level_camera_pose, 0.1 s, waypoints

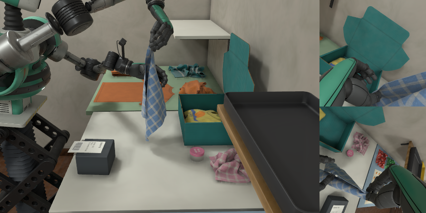R -22 223 1047, -46 83 -33, 85 30 -43, 0, tips 15 37 125, 21 51 126, 5 51 126, -13 47 122, -28 48 109. L 2 368 1105, 59 37 -71, -77 0 -64, 26, tips 15 -26 125, 21 -68 126, 4 -67 125, -12 -68 122, -27 -70 110. Base. Camera 1418, 0 40 92, 100 0 0
R495556512454583467585530457000t500500500i500500500m500500500r500500500l500500500 L500592526559537429423500436026t500500500i500500500m500500500r500500500l500500500 B500500500

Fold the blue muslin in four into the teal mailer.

R494556512454583467585530458000t506542477i497475488m500488493l500501500 L500597527559537429423499436025t500500499i500500499m500499500
